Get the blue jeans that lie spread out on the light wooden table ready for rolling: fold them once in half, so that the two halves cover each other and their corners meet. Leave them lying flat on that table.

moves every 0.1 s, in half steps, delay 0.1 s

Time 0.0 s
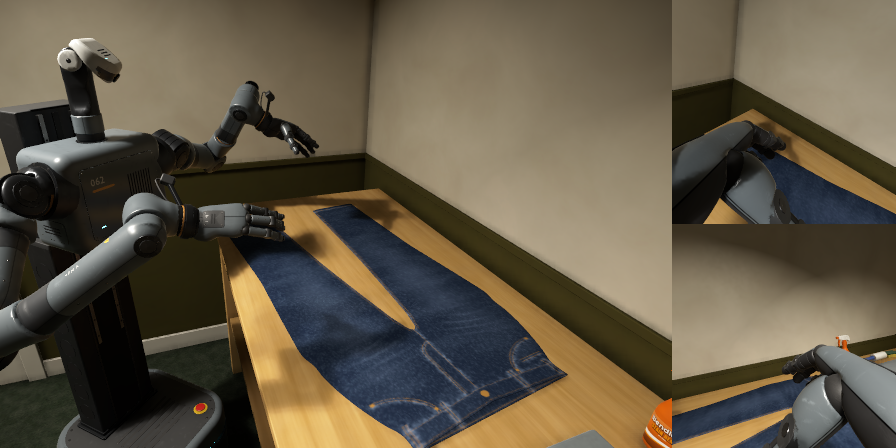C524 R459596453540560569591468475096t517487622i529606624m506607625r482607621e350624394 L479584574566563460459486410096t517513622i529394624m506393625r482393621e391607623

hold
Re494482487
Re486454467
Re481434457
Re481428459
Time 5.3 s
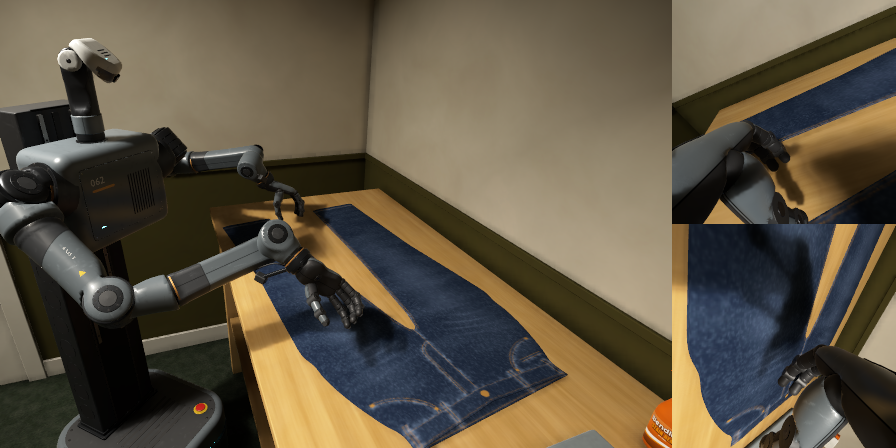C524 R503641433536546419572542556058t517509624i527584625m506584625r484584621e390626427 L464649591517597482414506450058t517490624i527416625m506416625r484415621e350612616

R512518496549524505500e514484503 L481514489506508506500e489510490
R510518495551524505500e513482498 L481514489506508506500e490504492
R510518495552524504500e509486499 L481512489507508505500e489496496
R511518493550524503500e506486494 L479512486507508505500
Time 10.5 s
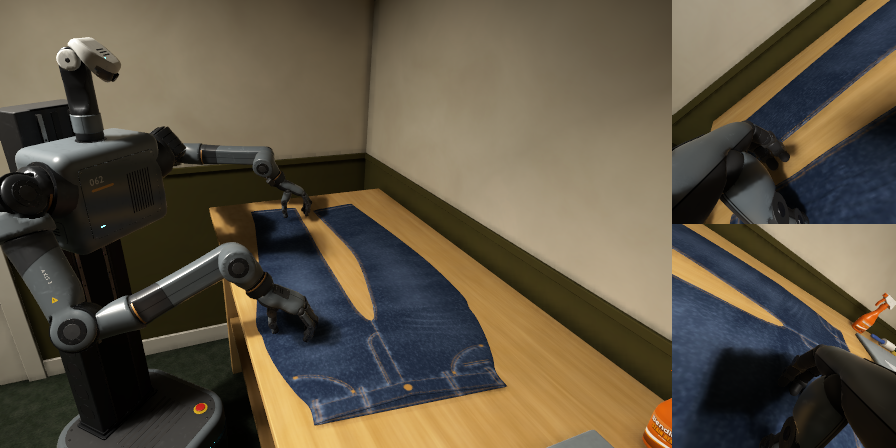C524 R476662452502600504600498499058t517509623i527583625m506584624r484582621e369644430 L470657616503600497406502467062t517492624i527414625m506414625r484415621e355603622

Ri500498500m500497500r500496500 L587498524503472499500
Rt501504500 L587500524502470501500e591498513
Rt501503500r500498500 L585504524502470501500e591494507
Rt501502500r500498500 L583510523503468499500
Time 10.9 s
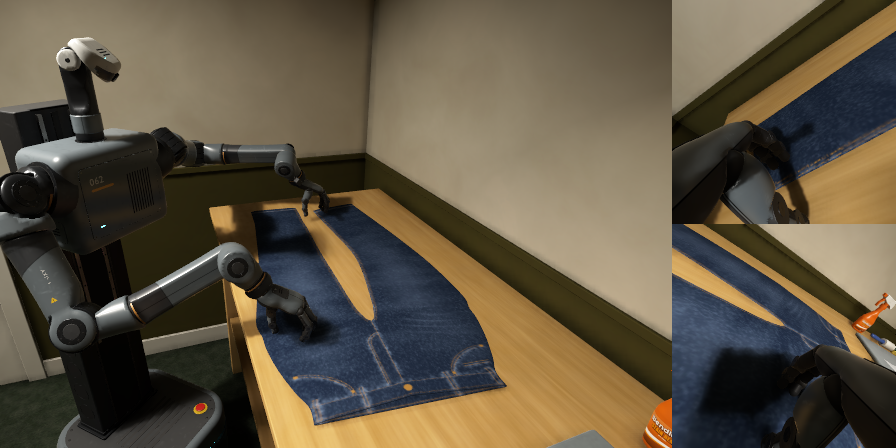C524 R476662452502600504600498498055t516510623i527581625m506583625r485577621e369644430 L489656622504600498415502447063t517493624i527414625m506413625r484413621e375605625

L581514522501468498500
Rm500498500 L567512520500474500500
L548510513502482501500
Rt501502501 L528508506503490499500
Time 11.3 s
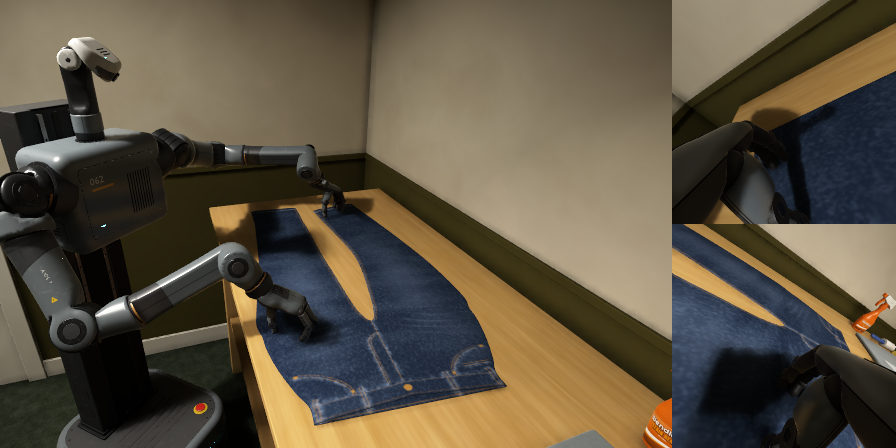C524 R476662452502600504600498498056t516509623i527581625m506582624r485575621e369644430 L504658627505600499429502430063t517493624i527414625m506413625r484413621e394605623

hold
hold
L503502499500500500500
L503502499
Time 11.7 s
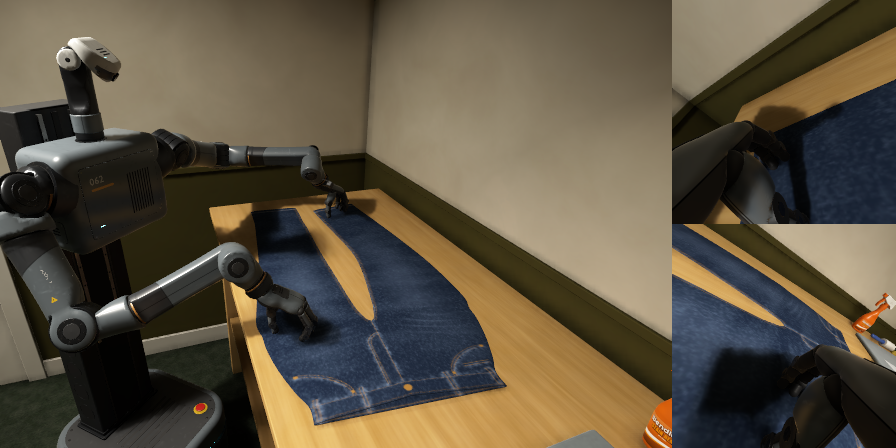C524 R476662452502600504600498499055t516510623i527581625m506582625r485575621e369644430 L506659628505600500431504428063t517493624i527414625m506413625r484413621e398605622

L503502497
L503504497
L505504498
hold
hold
